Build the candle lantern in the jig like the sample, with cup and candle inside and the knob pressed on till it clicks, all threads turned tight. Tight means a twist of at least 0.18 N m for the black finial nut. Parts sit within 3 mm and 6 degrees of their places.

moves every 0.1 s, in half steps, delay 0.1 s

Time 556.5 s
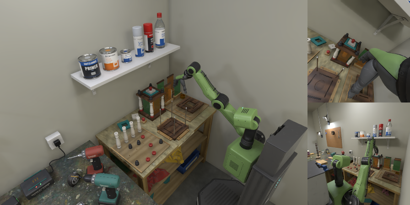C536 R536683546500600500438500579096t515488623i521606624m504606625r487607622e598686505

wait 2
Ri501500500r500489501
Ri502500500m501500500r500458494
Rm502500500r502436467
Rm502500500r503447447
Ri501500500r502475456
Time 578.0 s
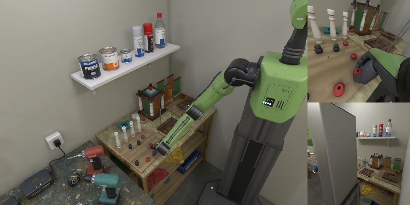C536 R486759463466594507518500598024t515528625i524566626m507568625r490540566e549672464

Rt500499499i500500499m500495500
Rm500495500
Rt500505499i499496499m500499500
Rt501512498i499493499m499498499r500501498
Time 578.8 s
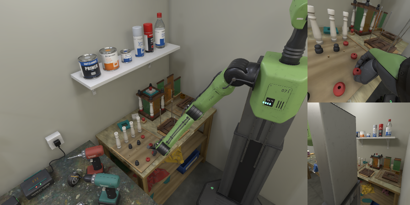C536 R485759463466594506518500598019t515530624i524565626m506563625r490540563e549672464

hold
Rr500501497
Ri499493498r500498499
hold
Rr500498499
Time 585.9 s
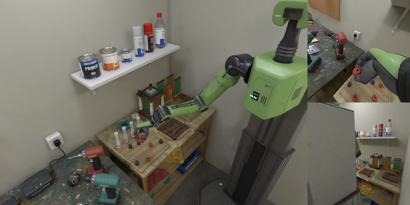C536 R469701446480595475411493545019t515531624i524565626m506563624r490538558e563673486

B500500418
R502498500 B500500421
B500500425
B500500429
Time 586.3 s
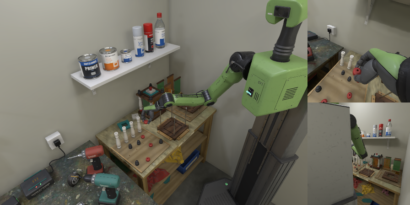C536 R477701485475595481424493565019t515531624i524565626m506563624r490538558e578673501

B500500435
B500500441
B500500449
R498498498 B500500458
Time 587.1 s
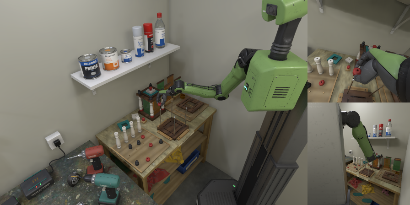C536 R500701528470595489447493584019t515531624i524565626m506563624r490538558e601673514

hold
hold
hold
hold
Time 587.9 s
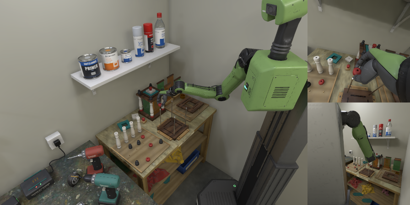C536 R499703527470595487446494584019t515531624i524565626m506563624r490538558e601674512

R497510488
hold
hold
hold
hold
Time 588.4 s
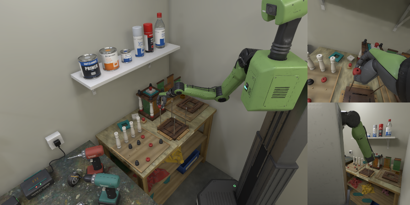C536 R499705525471595486445496583019t515531624i524565626m506563624r490538558e600675511

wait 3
R500498502
hold
R500500500
hold
hold
R502504500
R502508502
R500508502
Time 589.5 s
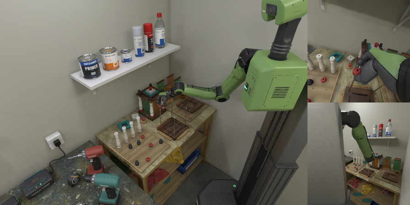C536 R499705525471595486445496583019t515531624i524565626m506563624r490538558e600675511

R500506500500498500500
R500506498
R500506498
R500506500
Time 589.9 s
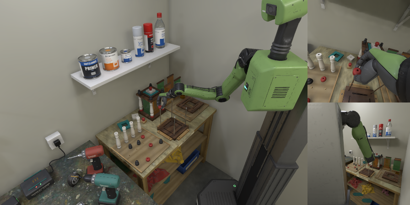C536 R499707525471595486444496583019t515531624i524565626m506563624r490538558e601675510

R500506500
R500506500
R500506500500498500500
hold
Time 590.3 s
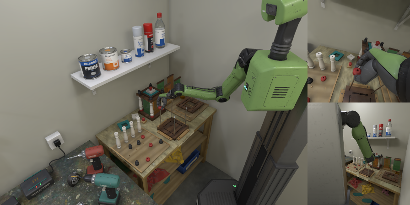C536 R499708525472595486444496583019t515531624i524565626m506563624r490538558e601675510

hold
R500498500500500500500
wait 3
R500514500500498500500
R500532500500496500500
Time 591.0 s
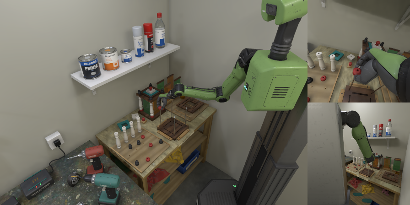C536 R499708525472595486444496583019t515531624i524565626m506563624r490538558e601675510

R500554500500494500500
R500570500500492500500
R500582500500490500500
R500588500500490500500
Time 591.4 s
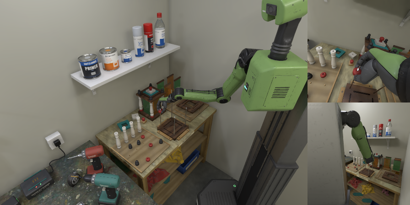C536 R499721525473595484440496580019t515531624i524565626m506563624r490538558e602677507

R500590500500490500500
R500590500500492500500
R500584502500492502500
R500580500500494502500
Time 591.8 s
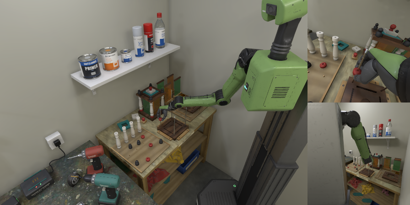C536 R499738525474595483435496576019t515531624i524565626m506563624r490538558e600677504

R500568500500496500500
R500552500500496500500
R500534500
R500522502
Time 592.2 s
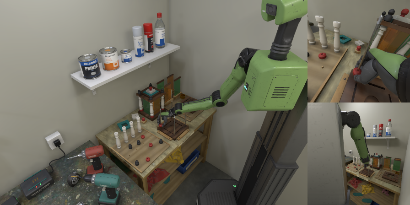C536 R499752525474595482432495573019t514531624i524565626m506563625r490538558e594677501

hold
R500502502
hold
hold
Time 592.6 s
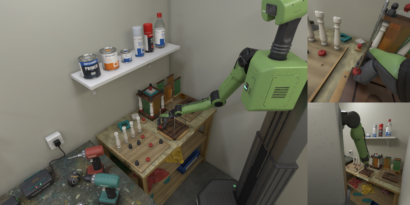C536 R499755525474595481432495573019t515531624i524565626m506563625r490538558e592677501

hold
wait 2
R500500502
hold
hold
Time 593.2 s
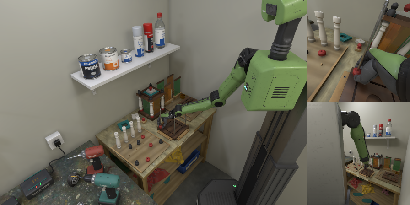C536 R499755526474595481432495573019t515531624i524565626m506563624r490538558e592677501

Rt501510497i499494498m500497498
Rt500503499i500498499m500499499
Rt500499500i500501500m500501500
Rt500498500i500502500m500503500
Rt500497500i500504500m500504500
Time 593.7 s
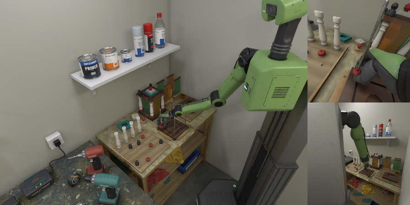C536 R499755526474595481432495573020t515529624i524566626m506563624r490538558e592677501

Rt500496500i500505500m500505500
Rt500494500i500506500m500506501r500501504
Rm500505501
Ri500502500r500501505
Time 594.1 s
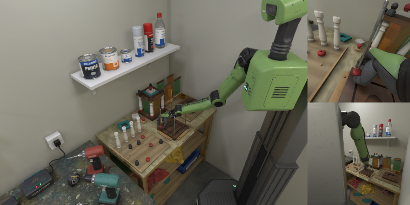C536 R499755526474595482432495573030t514525624i524571626m506569624r490538559e592677501

Rr500501504
Rr500501503
Rr500501502
hold
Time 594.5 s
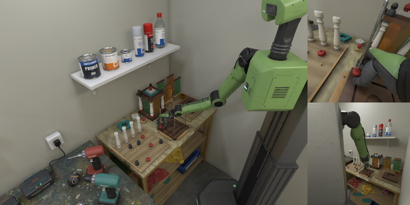C536 R499755526474595482432495573035t514522624i524573626m506572625r490539565e592677501

Ri500499499
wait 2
R502490500t501496500i500503500m500504500
R506482502
R508476506500502500500m500503500
R508470508500502500500t500499500
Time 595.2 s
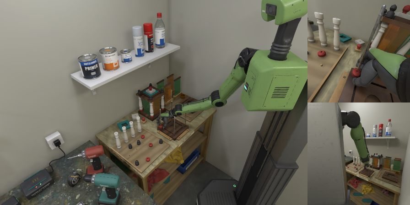C536 R500753526474595482432495573040t515519624i524574625m506575625r490540566e594677501

R511456511502504500500
R509440520504504502500
R502426534510500505500
R488414545515496511500
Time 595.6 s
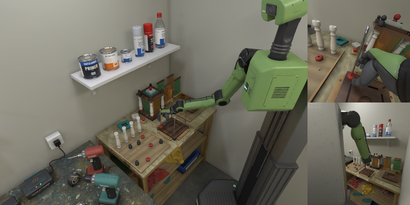C536 R502744529473595484434494575042t515518624i524575625m506575625r490540566e600677505

R474408547517492515500
R466406540517490519500
R459404526515490521500
R453406512511490525500
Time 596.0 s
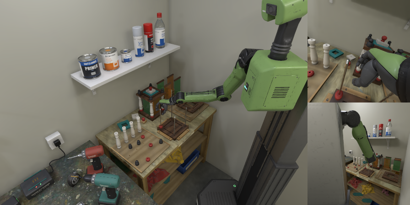C536 R497726538464593493432478570042t515518624i524575625m506575625r490540566e604674513

R445420487499494528500
R442442463487498529500
R449484442473502523500
R463524434467506516500
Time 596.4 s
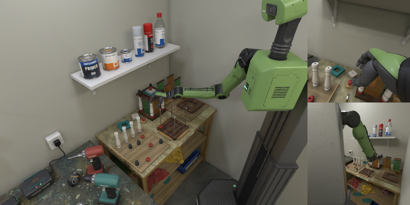C536 R486709536447584492434465567042t515518624i524575625m506575625r490540566e601673515

R479538441470506507500
R490532458480504501500
R497518480
hold
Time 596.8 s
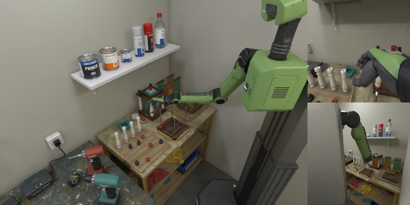C536 R480714523441577477439476576042t515518624i524575625m506575625r490540566e596676505

R500502500500500500500
hold
hold
B500500507
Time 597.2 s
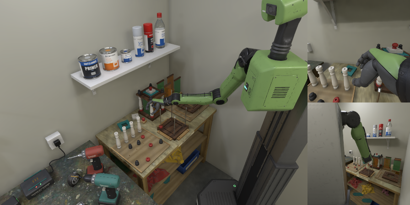C536 R480715523441577477439476576042t515518624i524575625m506575625r490540566e596676505

B500500521
R500498498 B500500537
R498500496 B500500551
R498500496 B500500561
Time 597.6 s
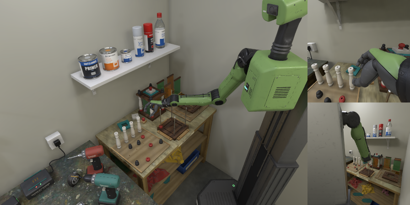C536 R475715515442577474435476572042t515518624i524575625m506575625r490540566e592676503

R498500496 B500500569
B500500574
B500500575
B500500573
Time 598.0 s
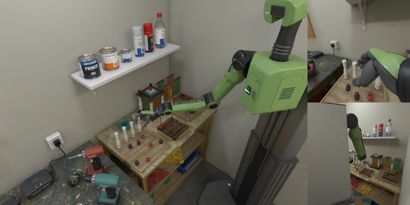C536 R460715478450577462421476556042t515518624i524575625m506575625r490540566e575676491

B500500568
B500500560
B500500548
R502500502 B500500534
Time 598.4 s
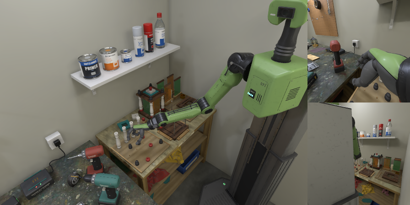C536 R455715447457577453412476541042t515518624i524575625m506575625r490540566e567676482

B500500519
R502500504
R500498504
hold
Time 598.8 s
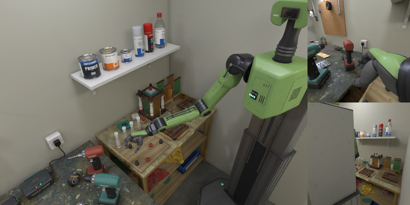C536 R454715436460577451410476535042t515518624i524575625m506575625r490540566e564676478

R500500500
hold
hold
R508514508500502496500
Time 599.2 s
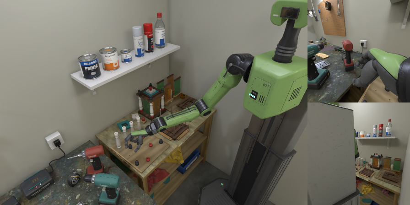C536 R454715436460577451410476536042t515518624i524575625m506575625r490540566e564676478

R519532515500504492500
R531556526501506486500
R542572534501506484500
R552582539501508480500
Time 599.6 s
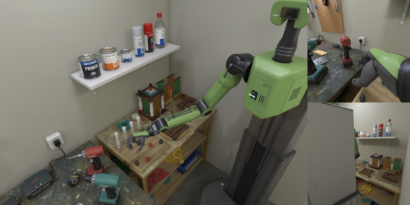C536 R458721439463580452409481538042t515518624i524575625m506575625r490540566e566677479

R556584543503510480500
R556580543503510480500
R554572541503508482500
R544556532503508486500
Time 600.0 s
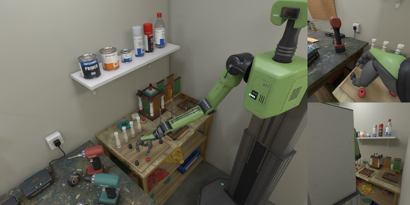C536 R469739448472585455410493543042t515518624i524575625m506575625r490540566e572678482

R533538524502506490500
R517520511502502494500
R506508504
R500498498500500500500
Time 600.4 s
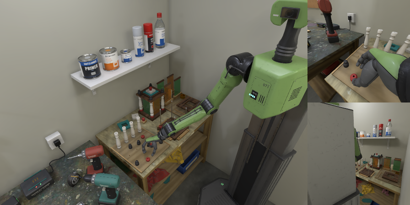C536 R477748454477587457412500547042t515518624i524575625m506575625r490540566e575678484

hold
hold
hold
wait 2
R498500498
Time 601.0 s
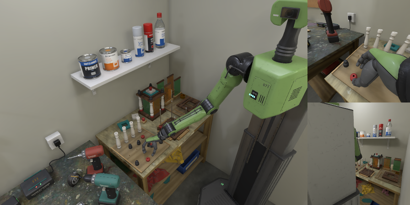C536 R477748453477587457412500547042t515518624i524575625m506575625r490540566e575678484

hold
R500500498
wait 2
R496516492500498500500
R493532484500496500500
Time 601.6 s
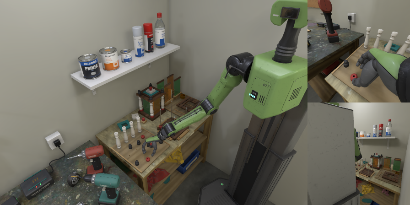C536 R477748453477587457412500547042t515518624i524575625m506575625r490540566e574678483

R493542482500496500500
R493544488
R498536496500498500500
R500526500
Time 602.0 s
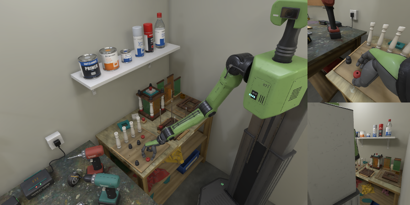C536 R475756450478587456410500545042t515518624i524575625m506575625r490540566e570679477

hold
hold
R502504500m500501501
hold
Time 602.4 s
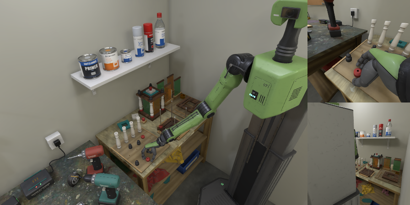C536 R475758450478587456410500544041t515518624i524575625m506575624r490540566e568678475

Rt500504500i500497500m500498501
Rt500505500i500496500m500496501
hold
Rt500504500i500496500m500495500
Rt500503500i500496500m499495500
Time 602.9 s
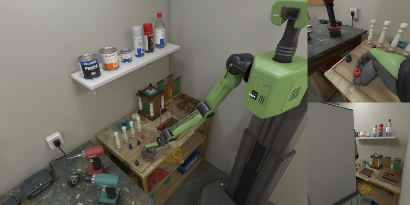C536 R475758450478587456410499544034t515523624i524571625m507572625r490540566e568678476

Rt500503500m499495500
Rt500503500i500496500m499495500
Rt500503500i500496500m500495500
Rt500504500i500496500m500495500
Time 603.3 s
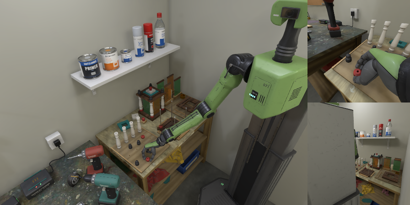C536 R475758450478587456410499544026t515526624i524567625m506568625r490540566e568678476

Ri500496500m500495500
Rt499499500i500496500m500495500
Rt500503499i499500500m500499499
Rt500509498i499498499m499497499r500501498
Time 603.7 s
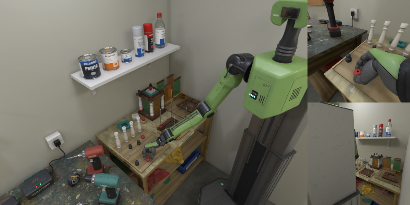C536 R475758450478587456410499544022t515526625i524563625m507564625r490540566e568678476

Rt501516496i499497499m499496498r500500497
Ri499495498m499494498
Ri499494499m500493498r500500497
Ri499493498m500492498r500500497
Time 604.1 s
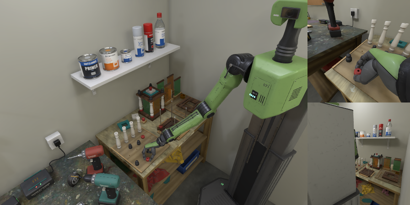C536 R475758450478587456410500544019t516530624i524563625m506565625r490540563e568678475

hold
Ri499494498r500501497
Rr500498499
Rm499495499
Rr500498499
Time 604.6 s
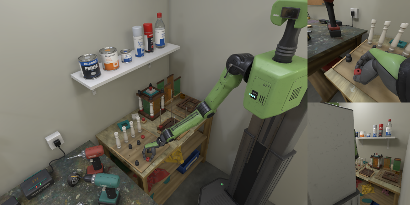C536 R475758450478587456410500544019t516530624i524563625m507565625r490540559e568678475

Rr500499499
hold
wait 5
R504498502
R504486502
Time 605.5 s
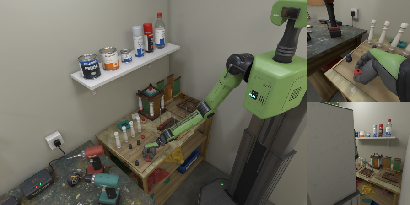C536 R475758450478587456410500544019t516530624i524563625m506565625r490538559e568678475

R502468500
R500456498500502500500
R500456498
R500464500500502500500
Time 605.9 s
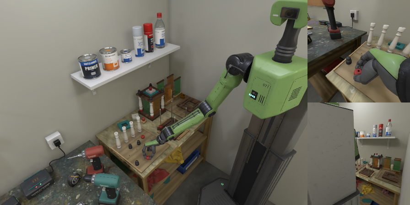C536 R475751450478587457411500545019t516530624i524563625m506565626r490538559e572679480

R500478500
Rm500496499
hold
hold
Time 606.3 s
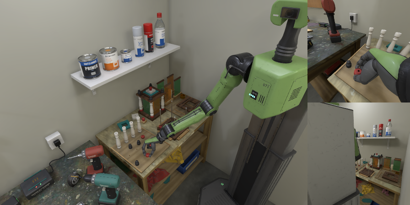C536 R475748450478587457411500546019t516530624i524563625m506565626r490538558e573679481

R495496516500500502500
R488488539502502506500
R481480567505500512500
R474470585507500516500
